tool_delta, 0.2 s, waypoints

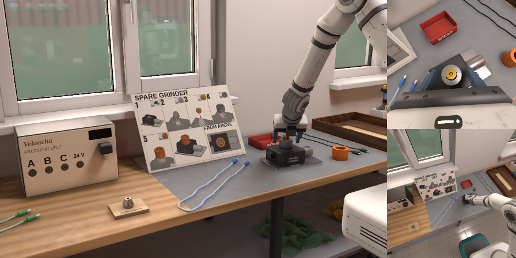R 338 433 1383, 3 80 60, 100 1 -6, 74. Base. Camera 525, 0 27 96, 100 2 0

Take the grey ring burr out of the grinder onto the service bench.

R499500502 B500500500
